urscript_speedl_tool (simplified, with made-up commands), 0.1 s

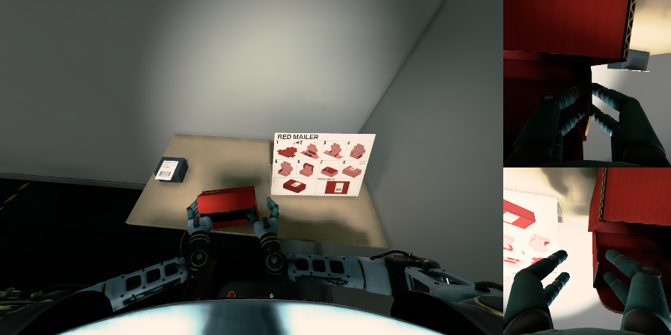R 34 595 282, -17 24 96, -98 8 -19, 52, tips 19 -35 131, 19 34 131, -19 33 131, -19 -35 131. L -195 605 293, -18 21 96, -98 6 -19, 0, tips 19 9 130, 19 -3 129, -19 -6 130, -19 6 130. Base. Head 0 52. Camera 730, 0 79 62, 100 0 0

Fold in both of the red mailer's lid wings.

right: speedl(in_tool([-0.014, -0.162, -0.023, -0.57, 0.47, -0.93]), a=5)
right: rq_move(135)
right: set_thumb([0.000, 0.000, 0.000])
right: set_index([0.000, 0.000, 0.000])
right: set_middle([0.000, 0.000, 0.000])
right: set_ring([0.000, 0.000, 0.000])
left: speedl(in_tool([0.000, -0.007, 0.001, 0.00, 0.00, 0.00]), a=5)
left: rq_move(255)
left: set_thumb([0.000, 0.000, 0.000])
left: set_index([0.000, 0.000, 0.000])
left: set_middle([0.000, 0.000, 0.000])
left: set_ring([0.000, 0.000, 0.000])
set_base([0.000, 0.000, 0.00])
set_head([0.00, 0.00])
